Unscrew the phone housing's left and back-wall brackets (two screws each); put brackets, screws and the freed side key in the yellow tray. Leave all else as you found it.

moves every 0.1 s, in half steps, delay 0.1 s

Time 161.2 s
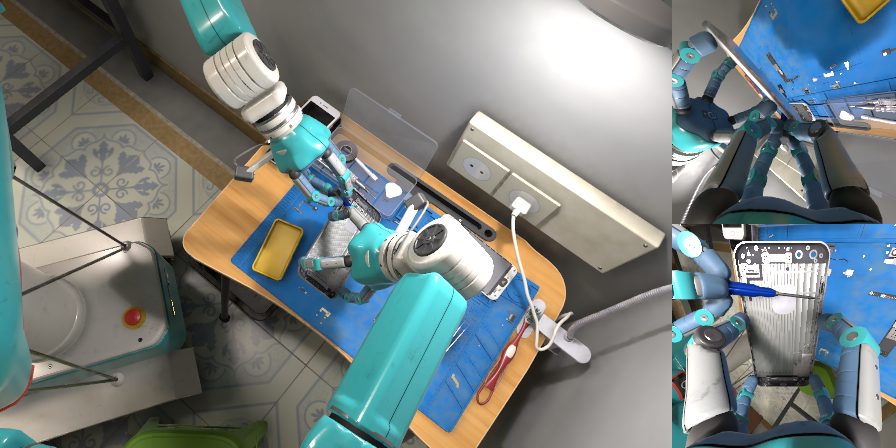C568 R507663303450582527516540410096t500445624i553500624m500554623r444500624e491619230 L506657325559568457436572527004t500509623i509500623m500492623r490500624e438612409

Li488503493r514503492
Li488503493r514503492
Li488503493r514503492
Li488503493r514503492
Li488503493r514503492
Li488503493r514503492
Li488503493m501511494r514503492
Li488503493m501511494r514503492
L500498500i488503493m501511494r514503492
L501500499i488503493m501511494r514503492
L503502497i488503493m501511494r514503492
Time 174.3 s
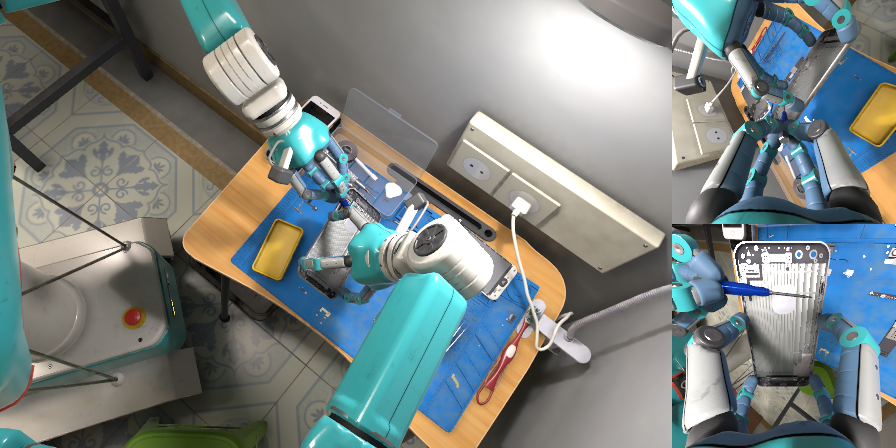C568 R507663303450582527516540410096t500445624i553500624m500554623r444500624e491619230 L505657325557571459429517432003t500508622i508500623m500492623r491500623e438625409

L499496499565582449500i483503490m501517489r518503489
L500496500565580447500i483503490m501517489r518503489
L499496499559572452500i483503490m501517489r518503489e499462501
L500496500546556464500i483503490m501517490r518503489
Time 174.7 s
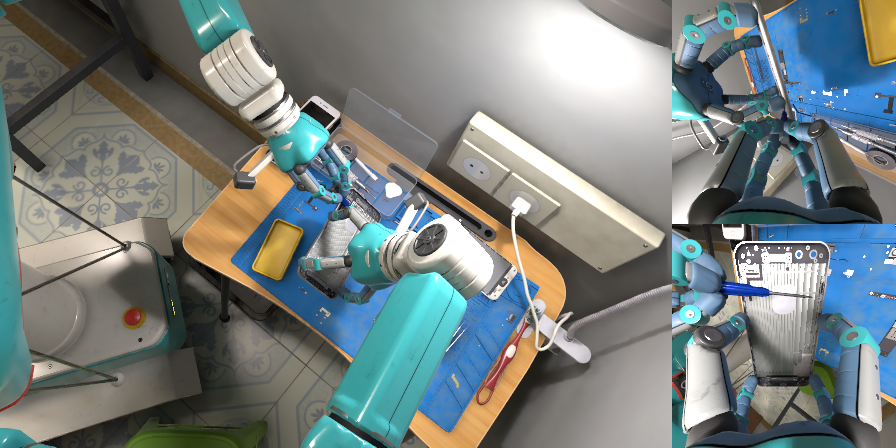C568 R507663303450582527516540410096t500445624i553500624m500554623r444500624e491619230 L505656325559569458424565499003t500508622i508500623m500492623r491500623e438618410

L499496501528536477500t500491495i486503492m501514492r515503491
L497498500512516489500t500493496i488503493m501511494r513503493
Li488503493m501511493r513503493
Li488503493m501512493r513503493
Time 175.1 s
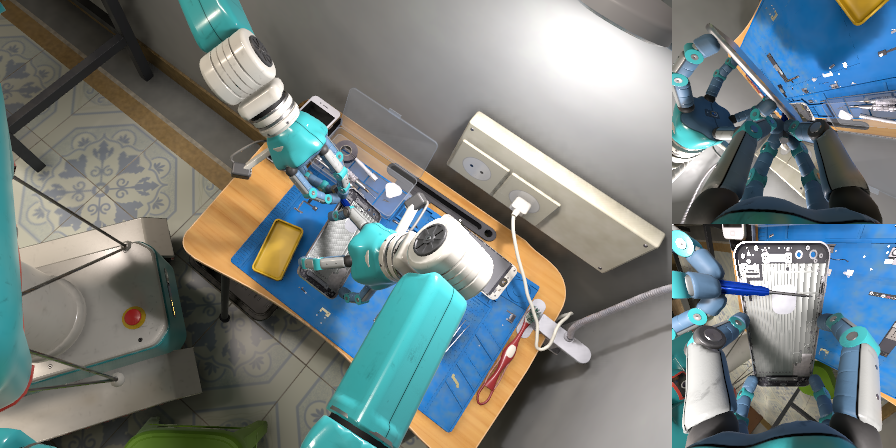C568 R507663303450582527516540410096t500445624i553500624m500554623r444500624e491619230 L505656325559568457436572527003t500509623i509500623m500491623r490500624e437613410

L499496499500500500500i488503493m501512493r513503493
Li488503493m501512494r513503493
Li488503493m501512494r513503493
L500498500i488503493m501512493r513503493
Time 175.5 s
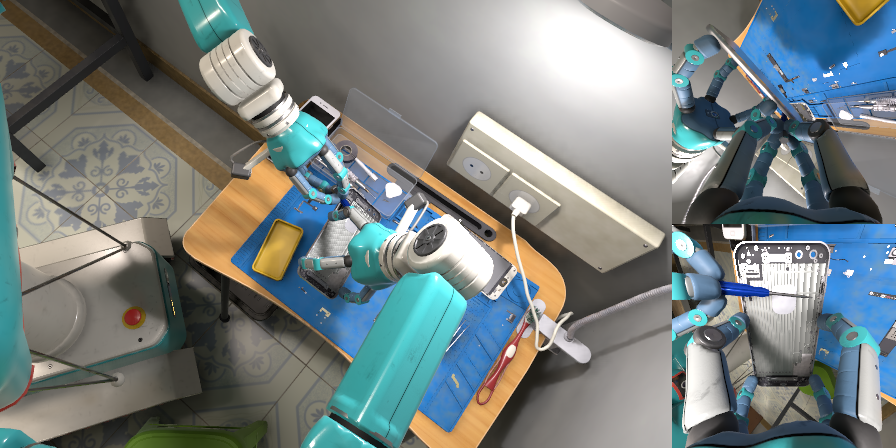C568 R507663303450582527516540410096t500445624i553500624m500554623r444500624e491619230 L505656325559568457436572527004t500509623i509500623m500491623r490500624e438613410

L501500499i488503493m501512493r513503493
Li488503493m501512493r513503493
L502500496i488503493m501512493r513503493
L502500496i488503493m501512493r513503493
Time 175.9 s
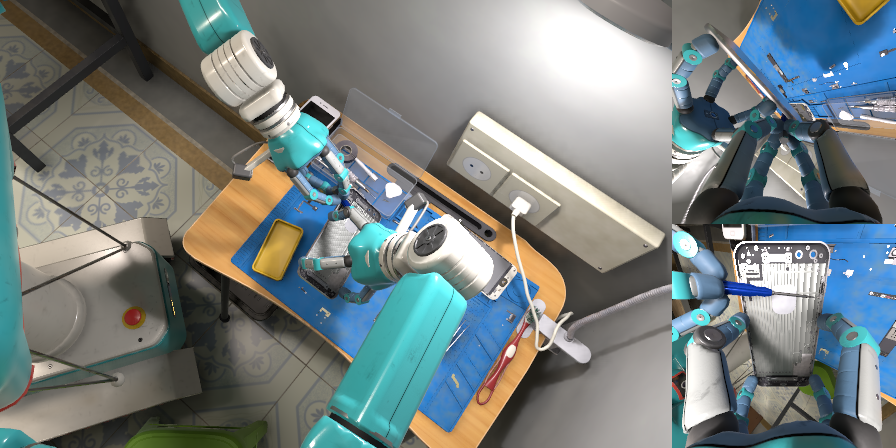C568 R507663303450582527516540410096t500445624i553500624m500554623r444500624e491619230 L506657325559568457436572527004t500509623i509500623m500491623r490500624e438613410

Li488503493m501512493r513503493
L500498500i488503493m501512493r513503493
Li488503493m501512493r513503493
Li488503493m501512493r513503493
Li488503493m501512493r513503493
Li488503493m501512493r513503493
L499496501i488503493m501512493r513503493
L497492503i488503493m501512493r513503493
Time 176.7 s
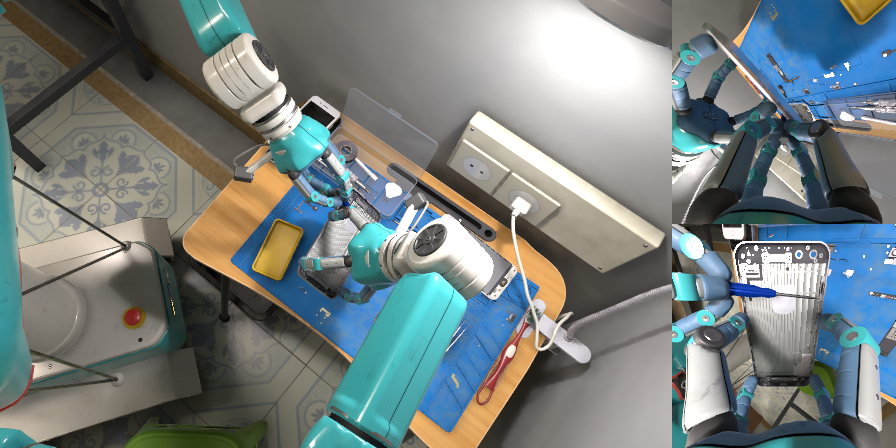C568 R507663303450582527516540410096t500445624i553500624m500554623r444500624e491619230 L506657324559568457436572527004t500509623i509500623m500491623r490500624e438614409

L494492503i488503493m501512493r513503493
L496492501i488503493m501512493r513503493
Li488503493m501512493r513503493
Li488503493m501512493r513503493
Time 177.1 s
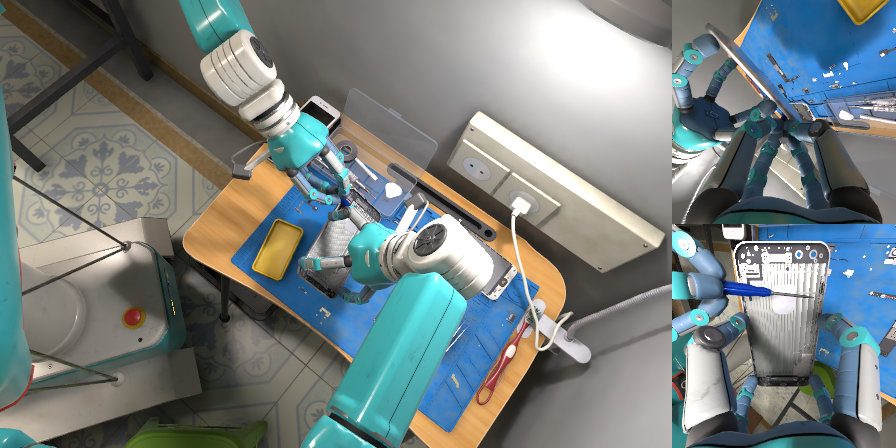C568 R507663303450582527516540410096t500445624i553500624m500554623r444500624e491619230 L506656325559568457436572527004t500509623i509500623m500491623r490500624e438613410

Li488503493m501512493r513503493
Li488503493m501512493r513503493
Li488503493m501512493r513503493
L499498499i488503493m501512493r513503493
Li488503493m501512493r513503493
L501500499i488503493m501512493r513503493
L501502499i488503493m501512493r513503493
L500502497i488503493m501512493r513503493
Li488503493m502512493r513503493
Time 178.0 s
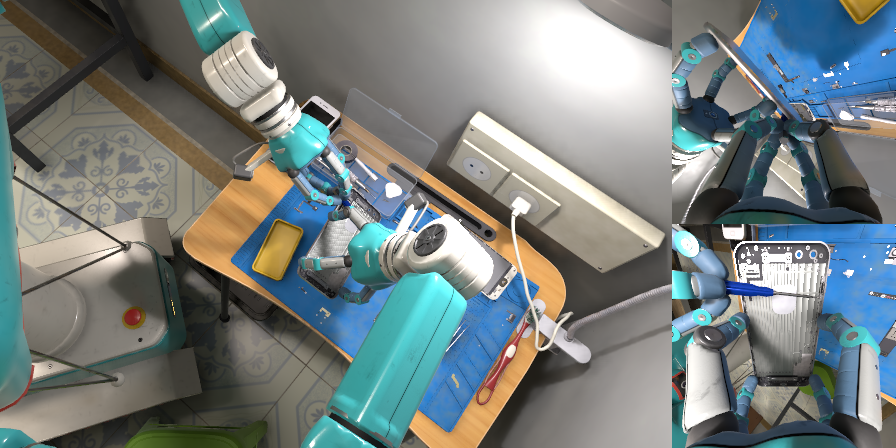C568 R507663303450582527516540410096t500445624i553500624m500554623r444500624e491619230 L506657325559568457436572527004t500509623i509500623m500491623r490500624e438614409

Li488503493m502512493r513503493
L500496500i488503493m502512493r513503493
Li488503493m502512493r513503493
Li488503493m502512493r513503493
Li488503493m502512493r513503493
L499496501i488503493m502512493r513503493
L497492503i488503493m502512493r513503493
L494492503i488503493m502512493r513503493
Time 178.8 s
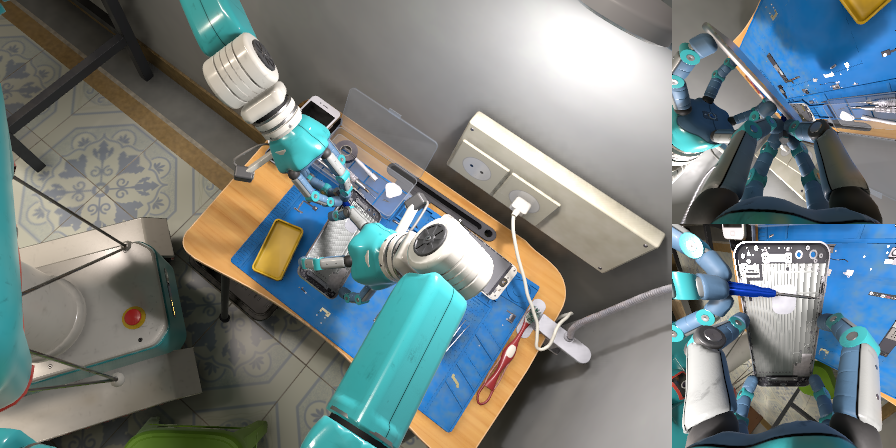C568 R507663303450582527516540410096t500445624i553500624m500554623r444500624e491619230 L506657324559568457436572527004t500509623i509500623m500491623r490500624e438614409

L496494501i488503493m502512493r513503493
Li488503493m502512493r513503493
Li488503493m502512493r513503493
Li488503493m502512493r513503493
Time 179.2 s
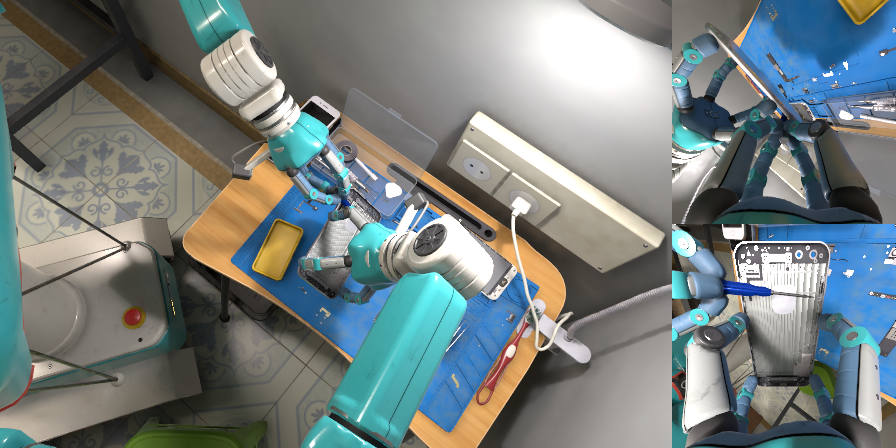C568 R507663303450582527516540410096t500445624i553500624m500554623r444500624e491619230 L506657325559568457436572527004t500509623i509500623m500492623r490500624e438613410

Li488503493m502512493r513503493
Li488503493m502512493r513503493
Li488503493m502512493r513503493
Li488503493m502512493r513503492
L501498499i488503493m502512493r513503492
L503500497i488503493m502512493r513503493
L502500496i488503493m502512493r513503493
Li488503493m502512493r513503493
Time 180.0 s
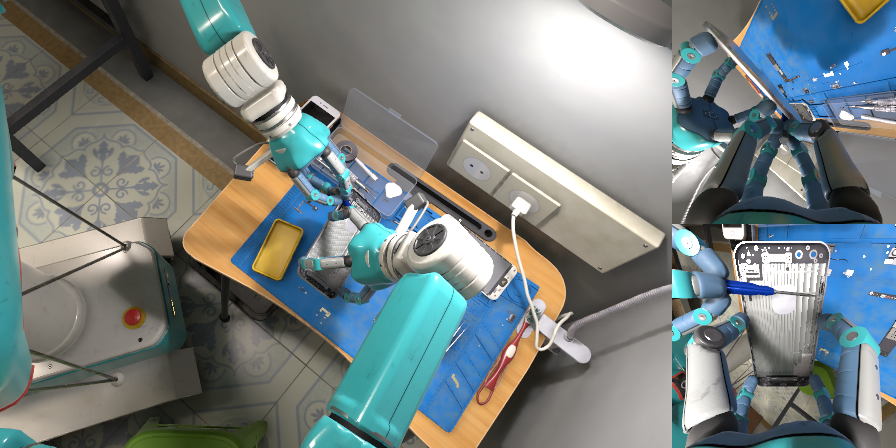C568 R507664303450582527516540410096t500445624i553500624m500554623r444500624e491619230 L506657325559568457436572527003t500509623i509500623m500492623r490500623e438614409

Li488503493m502512493r513503493
L500498500i488503493m502512493r513503493
Li488503493m502512493r513503493
Li488503493m502512493r513503493
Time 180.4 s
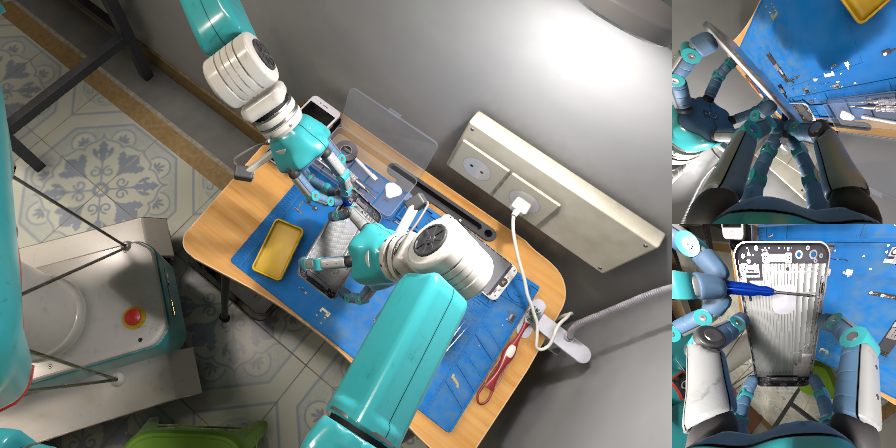C568 R507664303450582527516540410096t500445624i553500624m500554623r444500624e491619230 L506657325559568457436572527003t500509623i509500623m500492623r490500623e438614409

Li488503493m502512493r513503493
L497496500i488503493m502512493r513503493
L496494501i488503493m502512493r513503493
L496492501i488503493m502512493r513503493
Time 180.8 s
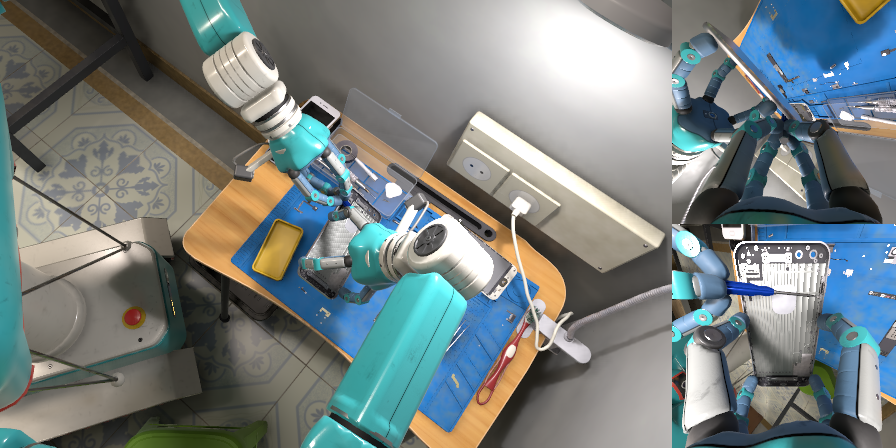C568 R507663303450582527516540410096t500445624i553500624m500554623r444500624e491619230 L506657325559568457436572527003t500509623i509500623m500492623r490500623e438614409

Li488503493m502512493r513503493
L499498499i488503493m502512493r513503493
L503500497i488503493m502512493r513503493
L503502497i488503493m502512493r513503493
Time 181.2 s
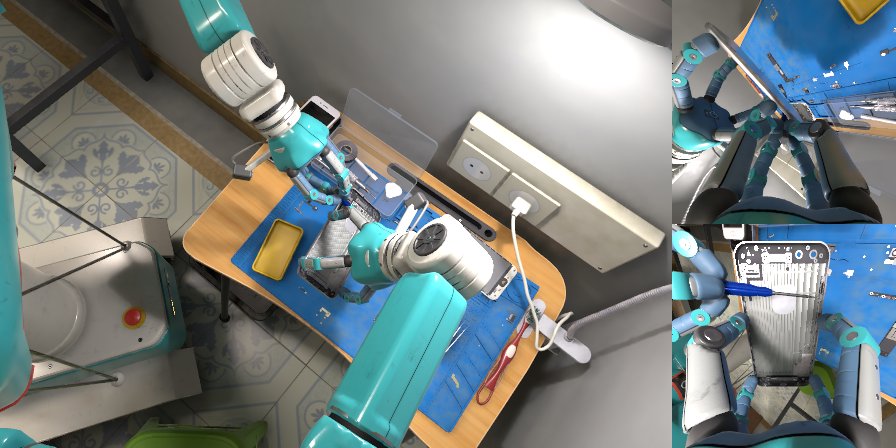C568 R507663303450582527516540410096t500445624i553500624m500554623r444500624e491619230 L506657325559568457436572527003t500509623i509500623m500492623r490500623e438614410

Li488503493m502512493r513503493
Li488503494m502512494r513503493
Li488503494m502512494r513503493
Li488503493m502512493r513503493
Li488503493m502512493r513503493
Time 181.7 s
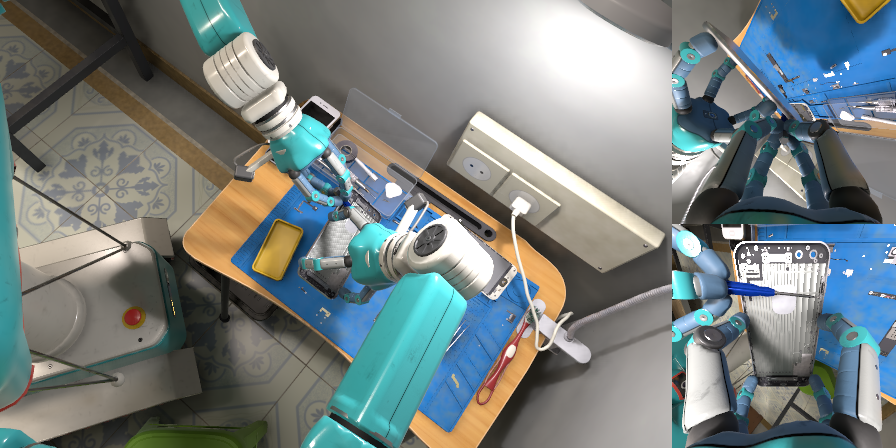C568 R507664303450582527516540410096t500445624i553500624m500554623r444500624e491619230 L506657324559568457436572527003t500509623i509500623m500492623r490500623e438614409

Li488503493m502512493r513503493
Li488503493m502512493r513503493
L500498497i488503493m502512493r513503493
L500498497488484511500i488503493m502512493r513503493
L500498497462452532500t500492496i487503493m502512493r514503493
L500500500441428548500t500491495i486503492m502514491r515503491
L500500500434418552500t500490494i484503491m502516490r517503490
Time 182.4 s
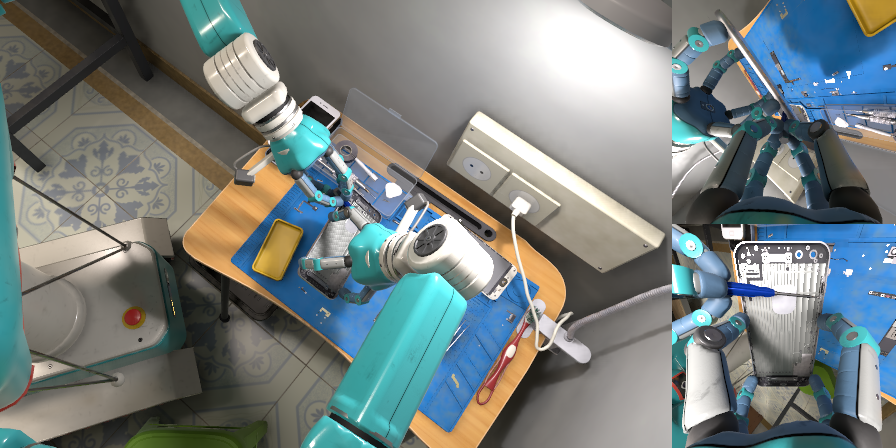C568 R507664303450582527516539409096t500445624i553500624m500554623r444500624e491619230 L506657324559569458426567507003t500509623i509500623m500492623r490500623e438616409

L499498499432416553500t500489494i483503490m502517490r518503489
L500498500432416553500i483503490m502516490r518503489
L500498500432416553500i484503490m502516490r518503489
L499498499432416553500i484503491m502516490r518503490
